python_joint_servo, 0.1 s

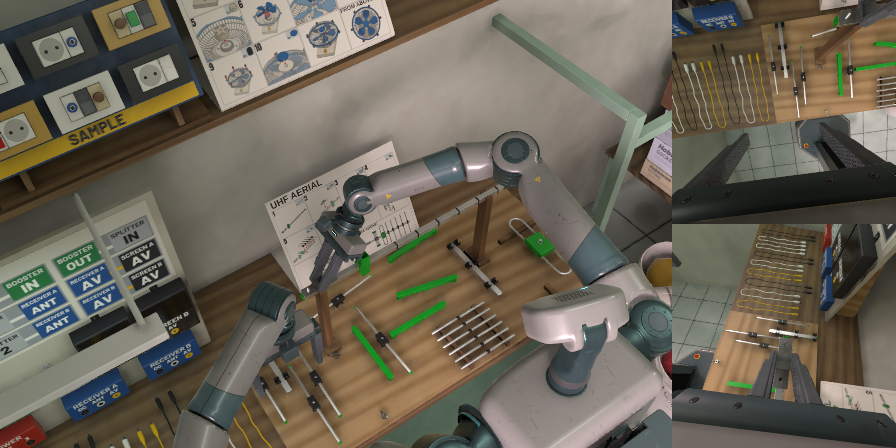R joints 107 7 -107 80 -57 52 -28, 635 169 307, -1 50 -87, 100 1 0, 25. L joints 120 68 -97 127 111 -100 59, 433 360 368, 0 0 -100, 0 -100 0, 128. Torso joints 755. Base. Camera -242 569 1666, 57 -30 -77, -53 -85 -6
right.servo_j([1.870, 0.120, -1.867, 1.398, -0.990, 0.902, -0.482])
right.gripper.move(0.025)
left.servo_j([2.092, 1.194, -1.699, 2.211, 1.939, -1.743, 1.036])
left.gripper.move(0.128)
torso.move(0.755)
base.move(0.000, 0.000, 0.000)

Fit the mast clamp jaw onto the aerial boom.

right.servo_j([1.871, 0.121, -1.867, 1.399, -0.991, 0.901, -0.481])
right.gripper.move(0.036)
left.servo_j([2.093, 1.194, -1.699, 2.212, 1.940, -1.743, 1.037])
